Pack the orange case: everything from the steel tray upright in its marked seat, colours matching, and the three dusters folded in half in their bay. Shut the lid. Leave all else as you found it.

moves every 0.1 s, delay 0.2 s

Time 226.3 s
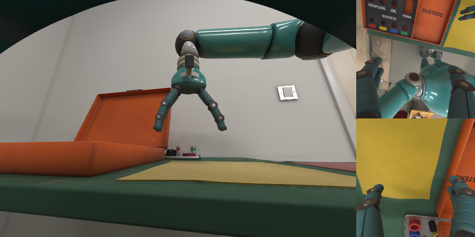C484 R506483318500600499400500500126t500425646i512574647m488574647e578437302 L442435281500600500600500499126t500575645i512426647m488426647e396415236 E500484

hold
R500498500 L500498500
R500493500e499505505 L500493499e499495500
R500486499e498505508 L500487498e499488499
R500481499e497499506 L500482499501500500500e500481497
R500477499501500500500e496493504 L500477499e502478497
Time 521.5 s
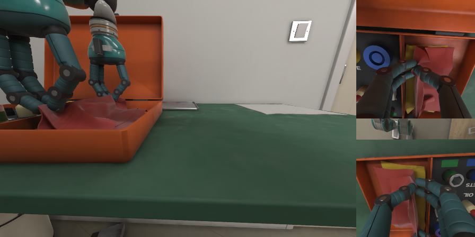C514 R453504293500600500400500499000t500493643i512507644m488506645e527441283 L453505336500600500600500501000t500504642i512493645m488492644e391446294 E512514

Rt500485503i500512502m500514501 Lt500517504i500486503m500488503
Rt500492501i500507501m500508501 Lt500509502i500492501m500493502
Ri500502500 Li500497500m500498500
hold
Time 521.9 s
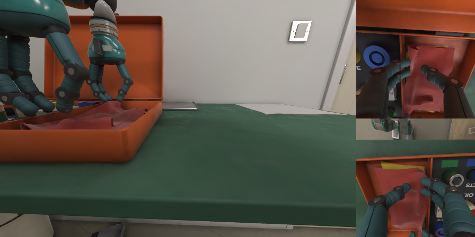C514 R453504293500600500400500499022t500480645i512519646m488519646e527441283 L453505337500600500600500501022t500520645i512481647m488481646e391446294 E512514

hold
hold
Lt500499500
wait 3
R499499500 L499499500
R499497500 L498497500
R497494500 L497494500
R497491500 L496491500
R497487500 L497487500
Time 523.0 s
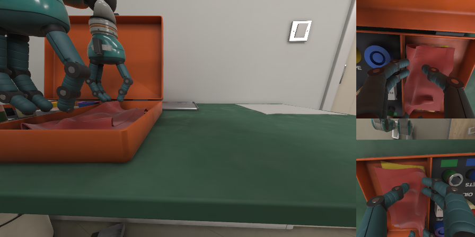C514 R453503293500600500400500499024t500479645i512520646m488520647e527441283 L452504336500600500600500501024t500521646i512480646m488480646e391446294 E512514

R499484501 L499484499
R501484501 L501483497
R504484501 L504483496
R508485501e508488498 L507484496
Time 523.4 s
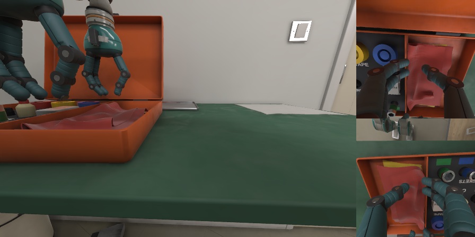C514 R452498293500600500400500498024t500479645i512520646m488520647e526439282 L451499336500600501600500501024t500521646i512480646m488480646e390444293 E512514

R511487501e511488499 L511486496
R514490500e514493502 L513489495e509492504
R515492500 L514492495
R513494500 L513493496
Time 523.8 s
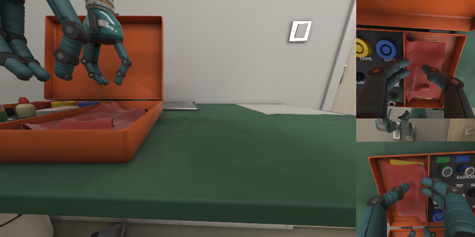C514 R455492293500600500400500499024t500479645i512520646m488520647e529434281 L454492334500600501600500501024t500521646i512480646m488480646e392442294 E512514

R510496501 L510495497
R507498501 L507497498
R504499500 L504498498
R502499500 L502499499
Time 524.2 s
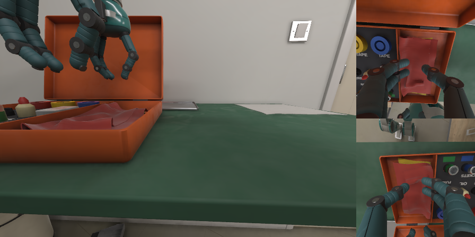C514 R461489293500600500400500499024t500479645i512520646m488520647e535433282 L459489333500600500600500501024t500521646i512480646m488480646e395440295 E512514

hold
hold
hold
R500502500500500501500 L500502500
R501503500500501502500 L500504500
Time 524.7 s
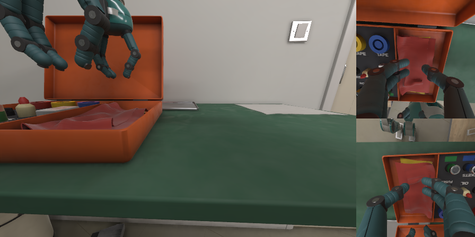C514 R462489293500600500400500498024t500479645i512520646m488520647e536433282 L461489332500600500600500501024t500521646i512480646m488480646e396440296 E512514

R502505501500502503500 L501507499
R501508501499502504500 L502509499
R502511502499503505500 L502512498
R502514502500504506500 L502515498
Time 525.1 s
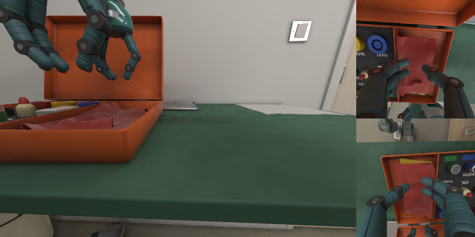C514 R462490294497600500400497500024t500479645i512520646m488520647e538433283 L461490332500600500600500501024t500521646i512480646m488480646e396440296 E512514

R503515502500505507500 L503518498
R503517502499505508500e520509506 L503520498
R503516502500505509500 L503519498e501504502
R502515501500505508500 L502517498
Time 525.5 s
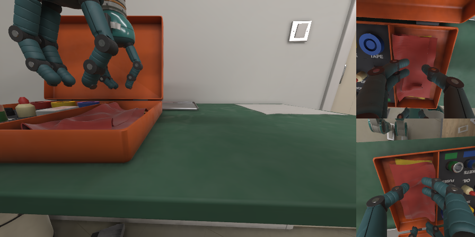C514 R463495294489599500401489506024t500479645i512520646m488520647e544437286 L462497331500600500600500501024t500521646i512480646m488480646e396442297 E512514

R502514501500504505500 L502514499500500500500
R502515501 L501516498
R500513501500500501500 L501514499
R500512501 L501512500
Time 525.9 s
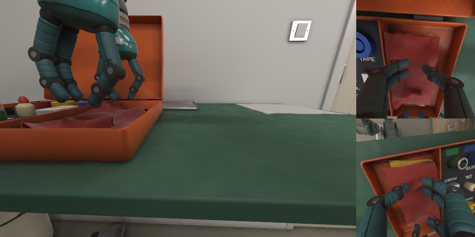C514 R464502295478598501403478513024t500479645i512520646m488520647e551441288 L463504331500600500600500501024t500521646i512480646m488480646e396444298 E512514

R501510500 L501510500
R500508500 L501508499
R500507500 L501506499
R500506500 L500506500
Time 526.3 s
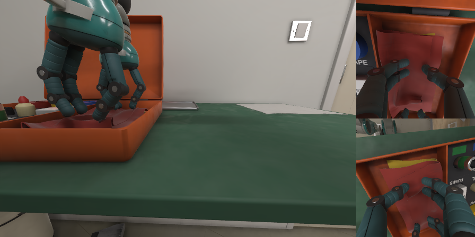C514 R464507295478597501403478513024t500479645i512520646m488520647e551443289 L463509330500600500600500501024t500521646i512480646m488480646e396446298 E512514

R500504500 L500504500t500501500
R500502500 L500503500
hold
hold
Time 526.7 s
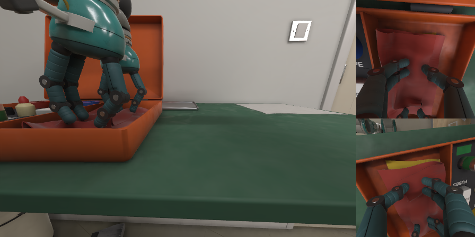C514 R464509296477597501403478513024t500479645i512520646m488520647e551445290 L464511330500600500600500501023t500520645i512480646m488480646e396447299 E512514

hold
hold
Lt500502500
Lt500503501
hold
hold
L500502500
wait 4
R500501500
R500503500
R500504500
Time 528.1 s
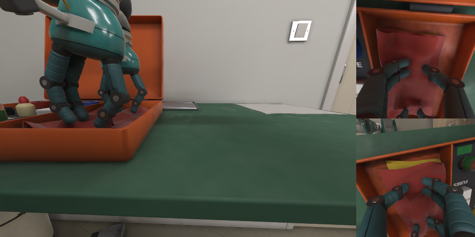C514 R464510296477597501403478513024t500479645i512520646m488520647e551445290 L464512330500600500600500501024t500521645i512480646m488480646e396447299 E512514

hold
R500501500
R500501499
R501501497 Lt500501501
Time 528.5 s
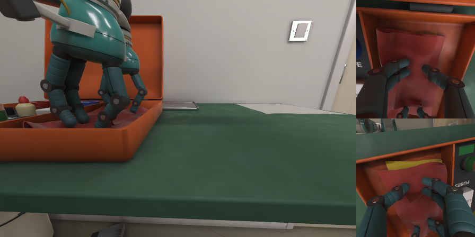C514 R464511296477597501403478513024t500479645i512520646m488520647e551446290 L464512330500600500600500501024t500521645i512480646m488480646e396447299 E512514

R501501496
R501501495
R501500494m500499500
R501500493
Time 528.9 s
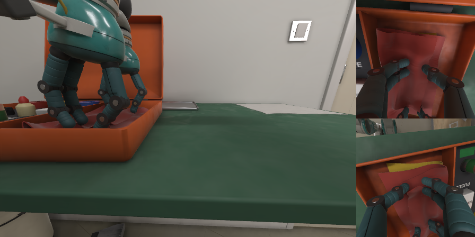C514 R464511294477597501403478513024t500479645i512520646m488520647e551446290 L464512330500600500600500501024t500521646i512480646m488480646e396447299 E512514

R501501493 Lt500502501
R501501493 Lm500499501
R501500493
R501500493
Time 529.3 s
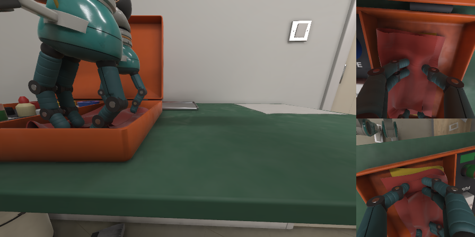C514 R465511292477597501403478513024t500479645i512520646m488520647e552445290 L464512330500600500600500501024t500521646i512480646m488480646e396447299 E512514

R501500494t500500501
R500500496
hold
R500501500
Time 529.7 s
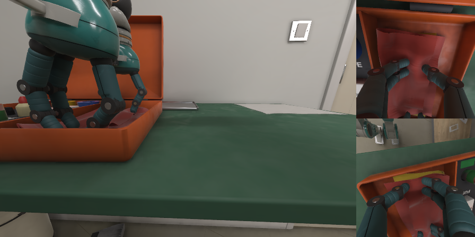C514 R465511288478597501403478513023t500479645i512520646m488520647e552444290 L464512330500600500600500501024t500521646i512480646m488480647e396447299 E512514

Rt500499500
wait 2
R500498500 L499499500t500502500
R500494501500500499500 L499495500
R500488501500499497500 L500489500
R500483501499498496500 L501483500
